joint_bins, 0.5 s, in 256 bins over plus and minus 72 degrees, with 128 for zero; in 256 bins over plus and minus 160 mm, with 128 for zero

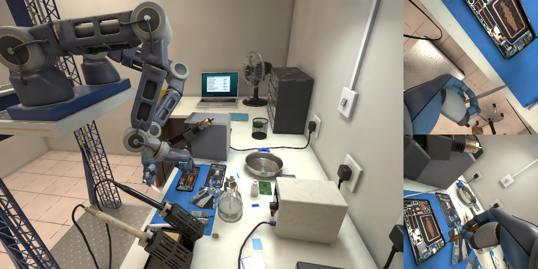R joints -17 79 -21 122 -21 -75 16, 624 -102 93, 19 8 -98, 90 38 21, 0, tips 20 36 102, 20 49 106, 4 40 103, -9 32 50. L joints 32 111 41 117 19 -31 45, 468 -118 23, 15 -94 -32, 11 -30 95, 0, tips 15 -31 90, 16 -42 92, 5 -37 57, -8 -35 51. Torso joints 723. Camera 813 -630 516, -21 87 -45, 98 20 -6

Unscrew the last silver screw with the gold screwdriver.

117 121 152 126 223 157 133 0 128 128 128 128 128 128 128 128 128 128 128 128 128 128 128 128 128 128 128 0 128 128 128 128 128 128 128 128 128 128 128 128 128
